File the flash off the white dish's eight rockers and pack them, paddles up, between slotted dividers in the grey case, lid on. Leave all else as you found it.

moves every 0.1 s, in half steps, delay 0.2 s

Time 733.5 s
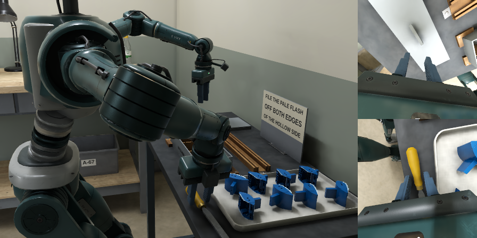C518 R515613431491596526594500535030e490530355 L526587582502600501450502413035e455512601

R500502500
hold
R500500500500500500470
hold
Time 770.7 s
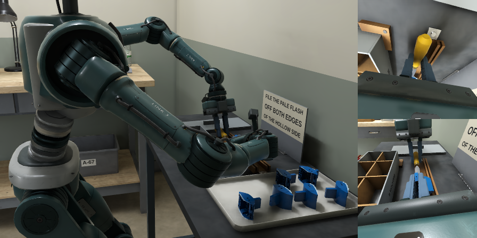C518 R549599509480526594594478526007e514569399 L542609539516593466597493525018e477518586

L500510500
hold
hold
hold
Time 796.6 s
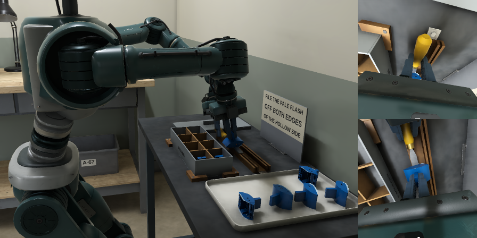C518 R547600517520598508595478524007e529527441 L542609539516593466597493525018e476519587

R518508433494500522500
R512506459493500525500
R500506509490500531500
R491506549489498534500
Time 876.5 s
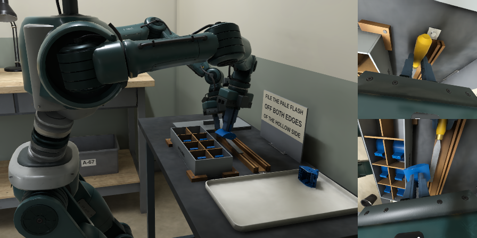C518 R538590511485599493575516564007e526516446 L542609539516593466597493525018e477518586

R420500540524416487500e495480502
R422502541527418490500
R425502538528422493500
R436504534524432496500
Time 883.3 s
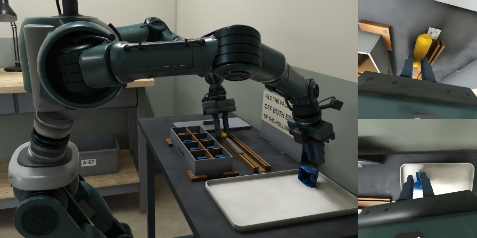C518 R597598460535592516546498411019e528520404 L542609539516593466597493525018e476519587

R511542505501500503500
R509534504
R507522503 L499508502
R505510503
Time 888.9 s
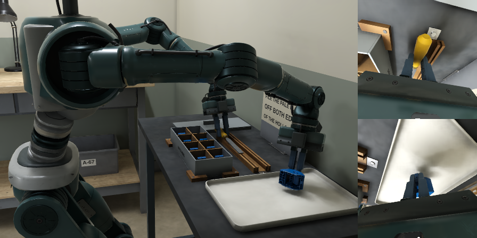C518 R579602453487596477586499449007e531525422 L542609539516593466597493525018e476519587

R465474572547468471500
R459484585554460468500
R454490591561456469500
R453490593566456471500
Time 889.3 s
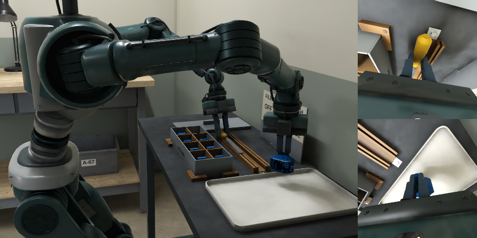C518 R573597467510599506595492469007e528516406 L542609539516593466597493525018e477519586

R451492592572454478500
R450492589572454483500
R455494583569458488500
R460494576565460493500
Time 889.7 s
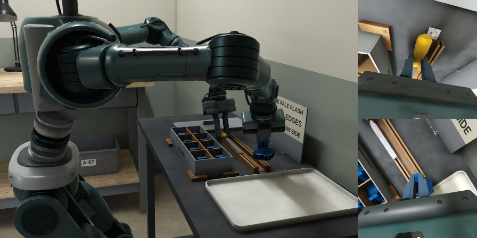C518 R562595486515582556599484496007e524525391 L542609539516593466597493525018e476519587

R466500568561462497500
R468504565559464501500
R471508557555468505500 L499508502
R477512545544474505500
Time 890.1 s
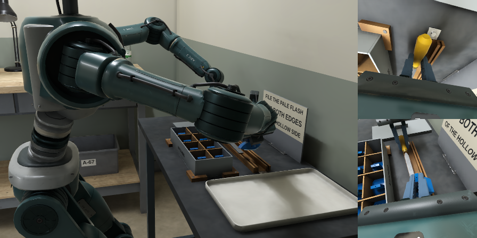C518 R554594501495549587597480516007e520551390 L542609539516593466597493525018e476519587

R484514530530484503500
R490516517517490501500
R497512507
hold
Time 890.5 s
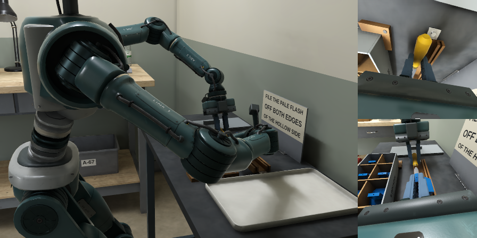C518 R550597508481527595594478525007e516567397 L542609539516593466597493525018e476518586

hold
hold
R500502500
R499508502 L499510502
R499512502
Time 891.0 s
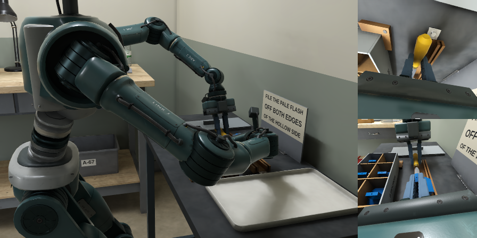C518 R549598508481526595594478525007e516567398 L542609539516593466597493525018e476518586

R501512503
R502512501
R502500501
hold
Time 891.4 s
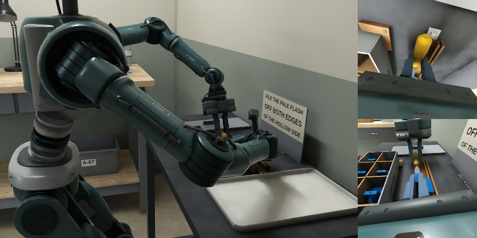C518 R549599509481526595594478525007e515568398 L542609539516593467597493525018e477518586

hold
hold
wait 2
R500502500500500500514
hold
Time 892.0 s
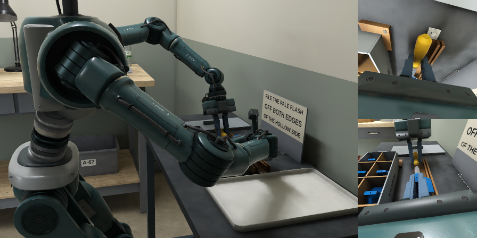C518 R549599509481526595594478525007e515568398 L542609539516593466597493525018e477519586

R502502501
R502500501
hold
R502500501494500499500
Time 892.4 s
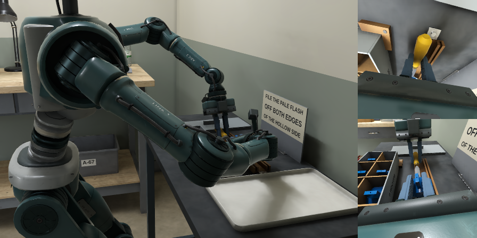C518 R549599509481526595594478525021e515568398 L542609539516593466597493525018e477519586

R503502499484502497500
R502502501467506491500
R500502500449510487500
R500502500437514484500
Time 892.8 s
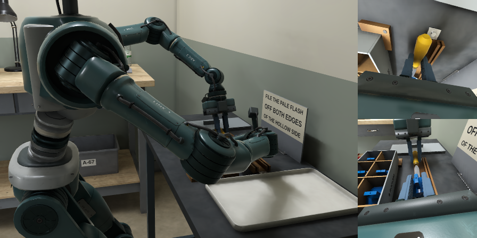C518 R550599508482534592594478526021e518562397 L542609539516593466597493525018e476519587

R502504496433516482500
R502506496429516483500
R505508494424518483500
R508510493425518481500
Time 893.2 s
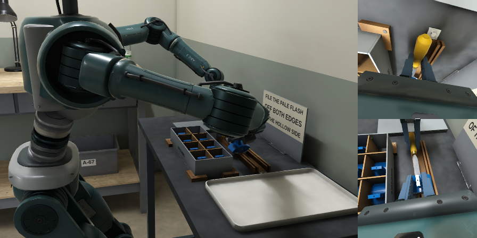C518 R550600508496568573594478526021e527540401 L542609539516593466597493525018e477519586

R509508491430518481500
R508506493441516484500
R504502495459512490500
R503502499476506495479
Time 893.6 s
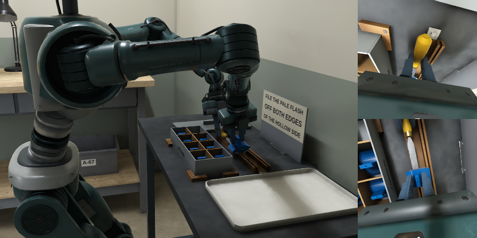C518 R551600506517596525594477525021e530515429 L542609539516593466597493525018e477519586

hold
hold
hold
hold
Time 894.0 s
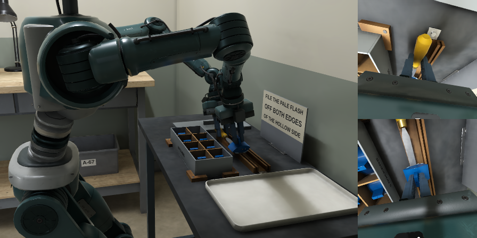C518 R552600506521597509594477524008e529514435 L542609539516593466597493525018e477519586

hold
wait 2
R500502515
R499504541502500496500
R498506563
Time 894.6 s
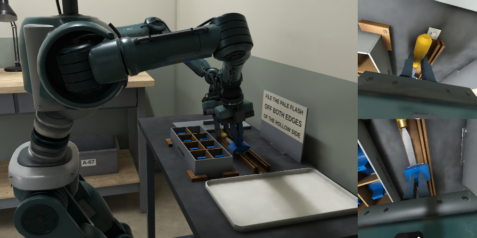C518 R552600507521597509594477525007e529514436 L542609539516593466597493525018e477518586

R497506569502500496500
R502506543503500497500
R511506494503500497500
R519508454503500497500
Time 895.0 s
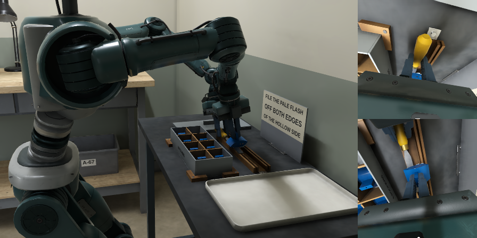C518 R551600518524597510594475524007e527516445 L542609539516593466597493525018e477519586

R523508436502500496500
R514508460
R499506511
R489504548497500501500
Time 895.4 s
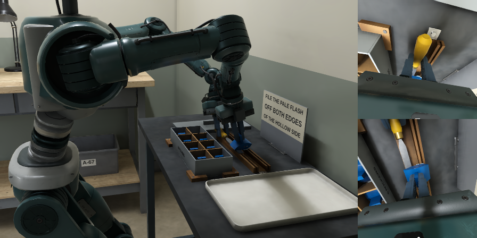C518 R555600509526596512593472524007e529515437 L542609539516593466597493525018e476519587

R482504567500500504500
R486504540
R495506491500500504500
R502508453
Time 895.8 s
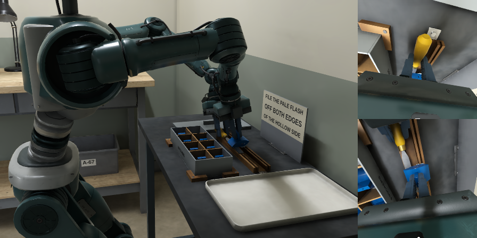C518 R552600518524596510594474524007e527517445 L542609539516593466597493525018e477519587

R507508433
R500508456499500502500
R487506505498500504500
R475504544
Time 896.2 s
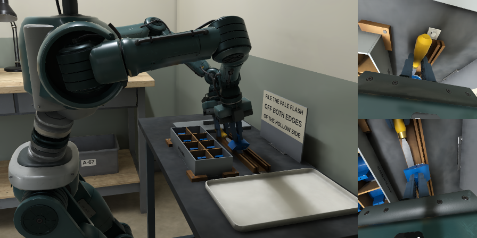C518 R552600508523597511594475524007e529515436 L542609539516593466597493525018e476519587

R469504563
R480504539499500506500
R497506492497498512500
R511506452496498518500
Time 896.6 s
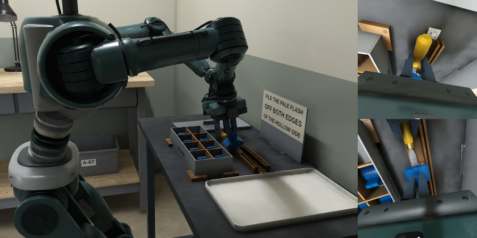C518 R548600517521597510594477524007e527517444 L542609539516593466597493525018e476519587

R518508433495500520500
R512506459494500523500
R501504512490500531500
R491506549489498534500
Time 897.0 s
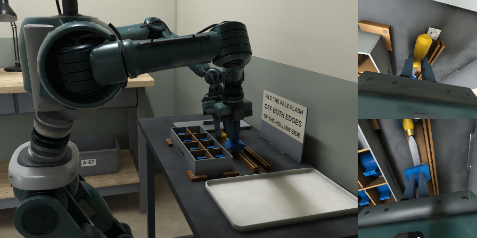C518 R550600508507599507596491526007e529519436 L542609539516593466597493525018e476519587

R484506568490498537500
R487510542493498534500 L500510500
R498512495494498528500
R509514456496498522500
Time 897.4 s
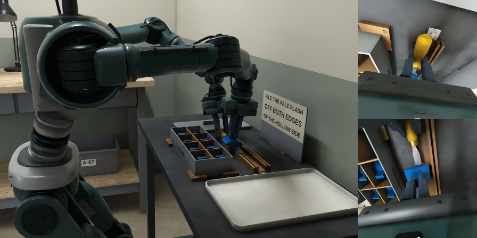C518 R548599516483599499595517525007e526528451 L542609539516593466597493525018e477519586

R515514434493498521500
R513512458494500517500
R499508506495500511500
R490506546497500507500
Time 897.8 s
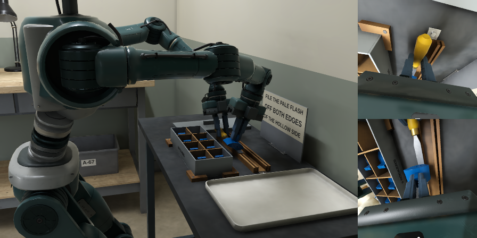C518 R550600508469595497591531526007e526531449 L542609539516593466597493525018e476519587

R482506567497498505500
R490508541
R501508494502500496500
R514508456505502494500
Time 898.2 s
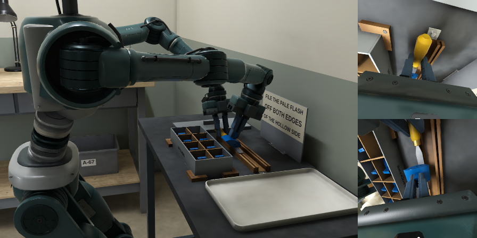C518 R547599517465593494590536525007e519535463 L542609539516593466597493525018e477518586

R519508434502502492500
R515506448501500494500
R509506471
hold
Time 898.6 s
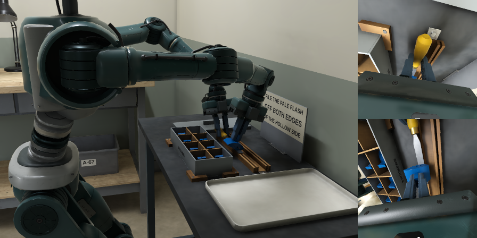C518 R550600507469595496592530526007e527531448 L542609539516593466597493525018e476519587

hold
L500510500502500501512
hold
hold
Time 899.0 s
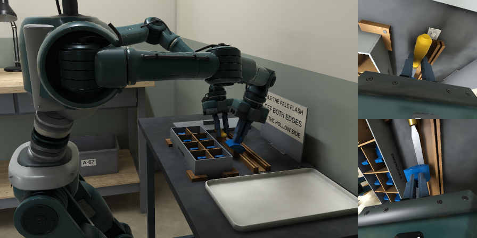C518 R550600506470595496592530526007e527531447 L543609539516593466597492525021e476519587

hold
R500502500 L500498500
R500492500501498498500 L500488500
R497480503501494498500 L499476502e492494507
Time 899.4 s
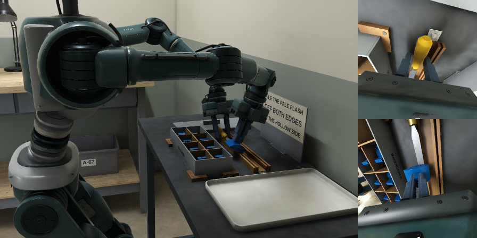C518 R550600506469595496592530526007e527531447 L542610539515593467597493525030e477519586

R489464510503482495500 L499460506502508501500e484496515
R476458518505468489500 L498452514504518502500
R465460528508450484500 L497452531508534502500
R455468536511434481500 L492460545513550501500
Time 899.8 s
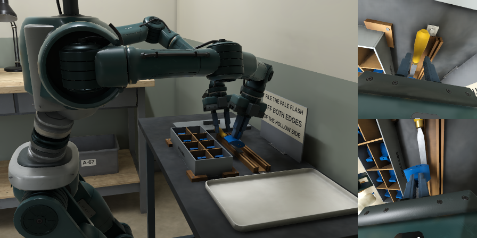C518 R548594508474596494589526538007e528526446 L542603541513594467598493519030e475517588

R445480543515424481500 L489476561517568501500
R442490544518418480500 L491492573520580500500
R445498543522418481500 L488500578521586498500
R444500545525418485500 L489500581520588494500
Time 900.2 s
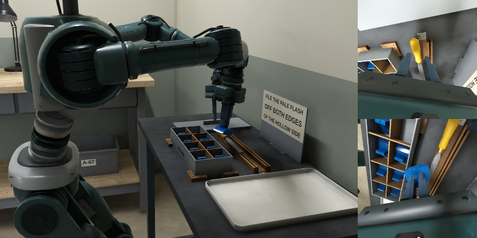C518 R537589516492600495559509580007e527520447 L540597553499597476596495473030e474517589

R444500545527418490500e501498498 L488502583520588490500
R447502544527420495500 L488502583517588486500
R455504536523432497500 L489502572515578487500
R464506530519446498500 L491502558512564488500e476492520
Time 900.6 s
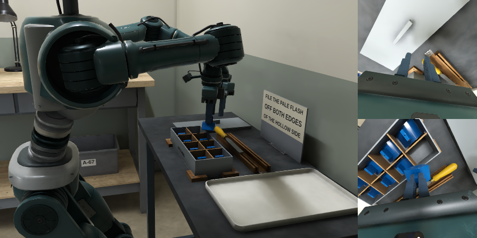C518 R526589525499599510504490599007e527520446 L537597570494600493561498421030e471517591

R477506520513464500500 L495502540509546491500
R486506511509480500500 L497502525505530494500
R493504506504492500500 L499502513502514496500
hold
